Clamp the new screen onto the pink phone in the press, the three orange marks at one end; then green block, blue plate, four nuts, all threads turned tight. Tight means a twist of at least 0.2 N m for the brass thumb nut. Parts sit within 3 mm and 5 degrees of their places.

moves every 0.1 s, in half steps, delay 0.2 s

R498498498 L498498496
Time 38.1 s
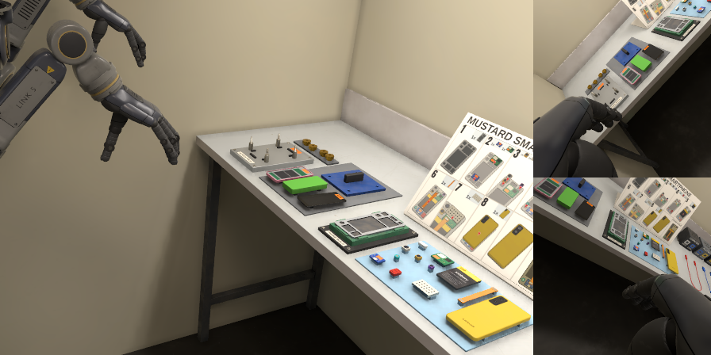C525 R452610500500600500596500528096t515488623i521606624m504606625r487607622l472604602e382616467 L421591587500600500404500472096t515512623i521394624m504394625r487393622l472396602e352602578

hold
Li501500500r500511501l500502501
R500500496 Li502500500m501500500r500542494l502524507
L500498498m502500500r502564467l506554496
Li502500500r503553448l507562468
Lr502525453l504539454
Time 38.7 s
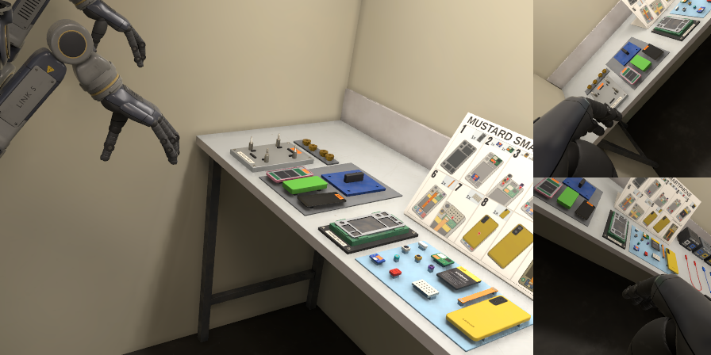C525 R452610500500600500596500528096t515488623i521606624m504606625r487607622l472604602e382616467 L421591587500600500404500472096t515512623i522395624m504394625r487408622l472401605e352602578

Ll502513464
Lr500500492
Lr500500497
R498494498 L498494496l501500498
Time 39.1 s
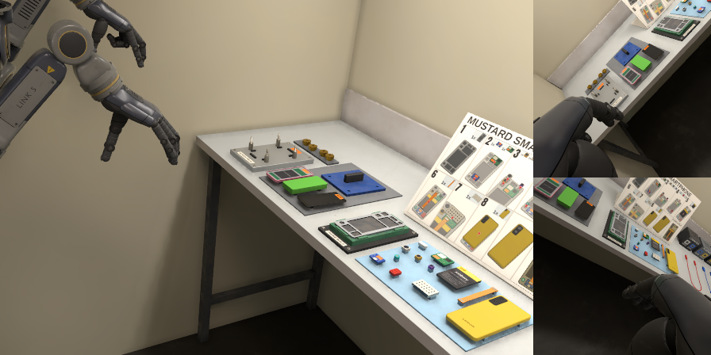C525 R452610500500600500596500528096t515488623i521606624m504606625r487607622l472604602e382616467 L421591587500600500404500472096t515512623i524395624m506394625r490460569l478461564e352602578

R498484498e500486500 L498484496e500488498
R498472496e500472498 L498472498l500500498e500474498
R498462496e500462500 L500460496l500500498e500462500
R500452496e501454506 L500450496e500454504
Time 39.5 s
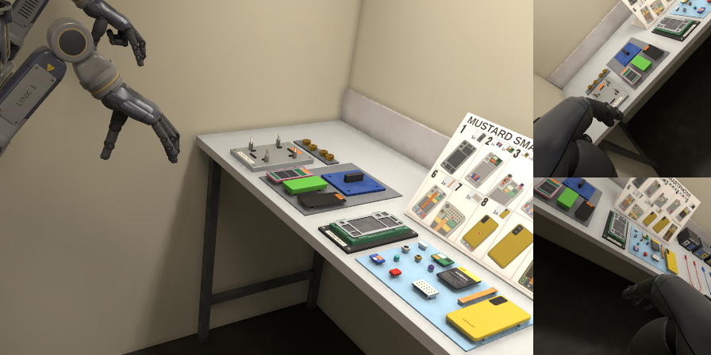C525 R452608500500600500596500528096t515488623i521606624m504606625r487607622l472604602e382615468 L421589587500600500404500472096t515512623i524395624m506394625r490460567l479461562e352600578

R500448498e501452508 L498446496e504454504
R498454498e500456502 L498454498l500500499e502460500
R498460498e500460498 L498460498e496460498
R498458496e500460500 L498458496e500460500
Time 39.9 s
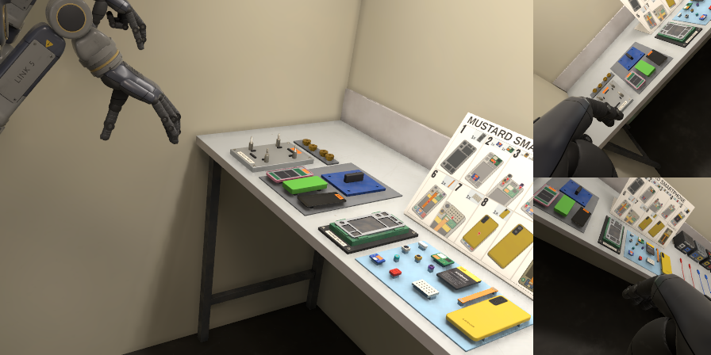C525 R452598500500600500596500528096t515488623i521606624m504606625r487607622l472604602e383605468 L421579587500600500404500472096t515512623i524395624m506394625r490460566l479461560e352590579

R500458496e500458502 L498456496e502462500
R500460496e500460500 L500458496e500462500
R500460498e500460500 L500460498e500462500
R498462498e500462498 L498462498e496462498
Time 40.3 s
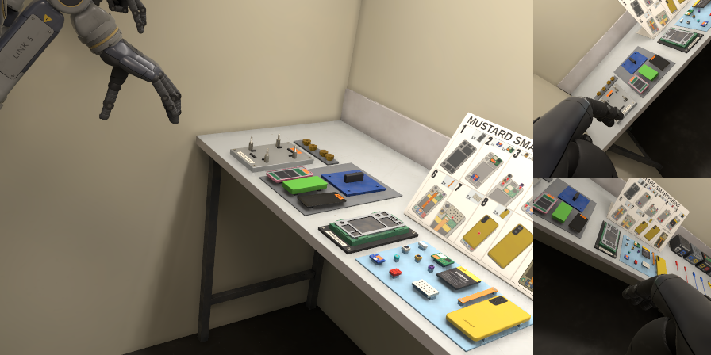C525 R452589500500600500596500528096t515488623i521606624m504606625r487607622l472604602e383596468 L421570587500600500404500472096t515512623i524395624m506394625r490460566l478461560e352581579

R498460496e500460500 L498460496e498462498
R498460496e500460498 L498460496e498462498
R498466496e499464494 L500464496e497466494
R498478498e497474492 L500476496e497476492
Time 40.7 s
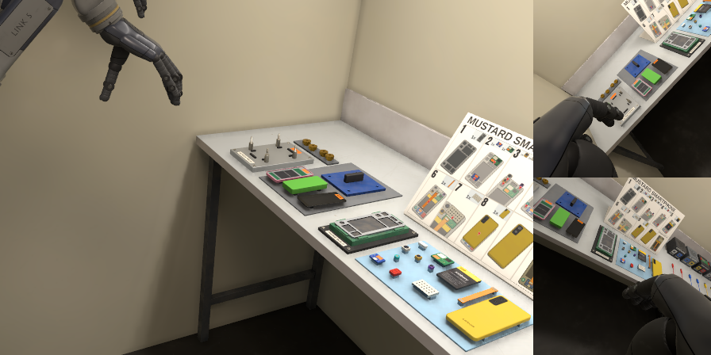C525 R452579500500600500596500528096t515488623i521606624m504606625r487607622l472604602e383585468 L421560587500600500404500472096t515512623i524395624m506394625r490460566l478461560e352570578

R500490498 L498490496
hold
hold
hold
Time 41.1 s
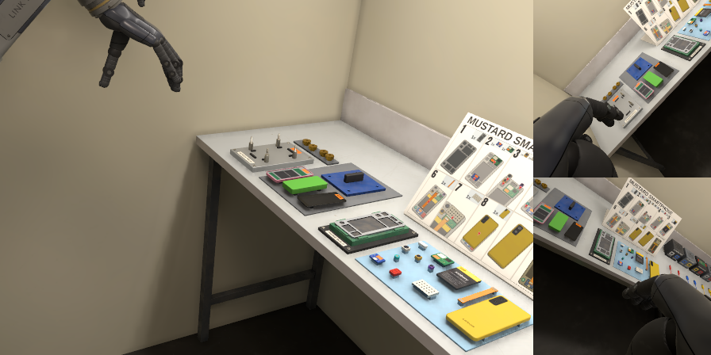C525 R452576500500600500596500528096t515488623i521606624m504606625r487607622l472604602e382581467 L421556587500600500404500472096t515512623i524395624m506394625r490460566l478461560e352567577

R498498496
R497498492 Lt500496501i500507501m500504500
R502498478 Lt500488501i500515501m500512500
R510498459 Lt500489501i500514501m500512500
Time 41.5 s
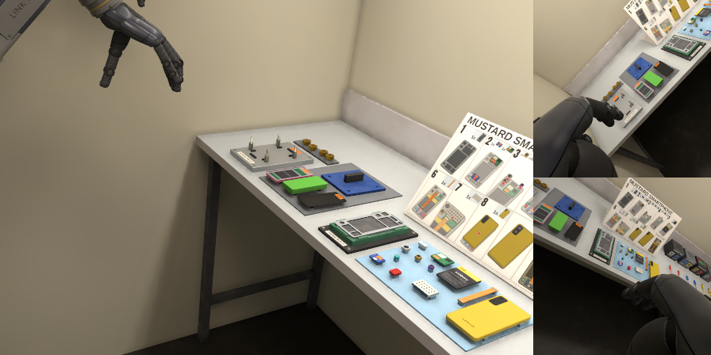C525 R452575500500600500596500528096t515488623i521606624m504606625r487607622l472604602e382581467 L421556587500600500404500472096t515512623i524395624m506394625r490460566l478461560e352567578

R518498434 Lt500487500i500511500m500512500
R524498413 Lt500494500i500504500m500510500
R527500403e520506502 Lt500494500i500504500m500505500
R527500401e521498510 Li500499500m501500500
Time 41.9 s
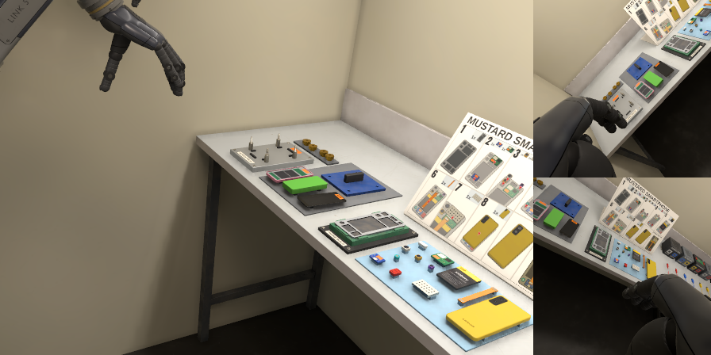C525 R455575489500600500596500528096t515488623i521606624m504606625r487607622l472604602e385584466 L421556587500600500404500472074t515498624i524411626m506408625r490460566l478461560e352567578

R527498403e512478525 Lt500488500i500504500m500503500r500500499l501500499
R527498403e504450542 Lt500498500i500501500m500502500l501500500
R527498403e511430555 L498498498t500490500i500506500m500506500r500500499l501500499
R525498401e532416561 Lt500504500i500499500m500501500r500500501l500500501
